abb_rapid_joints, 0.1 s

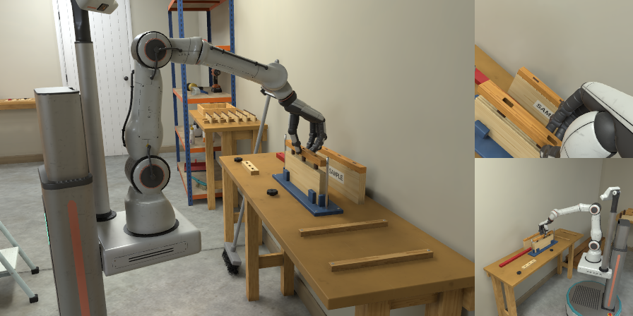R joints 3 0 109 -15 40 -2, 635 -16 170, 0 1 -100, 99 -14 0, 18, tips 22 45 176, 30 85 178, 6 83 178, -18 80 173, -39 81 155. Torso joints 383. Base. Camera -255 -1187 511, 45 86 -25, 88 -47 -2
MoveAbsJ [2.9,-0.2,109.0,-14.8,39.7,-2.1], vmax, fine, tool0;
g_MoveTo 17.6;
Set_thumb [22.0,45.4,176.4];
Set_index [30.1,85.4,178.4];
Set_middle [5.7,83.2,177.6];
Set_ring [-17.7,79.9,172.7];
Set_little [-39.0,81.5,155.0];
Set_torso [382.8];
Set_base [0.0,0.0,0.0];

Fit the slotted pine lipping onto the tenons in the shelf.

MoveAbsJ [2.8,0.0,109.7,-14.7,38.8,-1.7], vmax, fine, tool0;
g_MoveTo 3.0;
Set_thumb [20.4,77.5,164.5];
Set_index [28.9,64.8,170.6];
Set_middle [6.1,75.6,174.2];
Set_ring [-16.9,73.7,170.0];
Set_little [-38.6,81.7,155.0];
Set_base [-0.1,0.2,0.0];
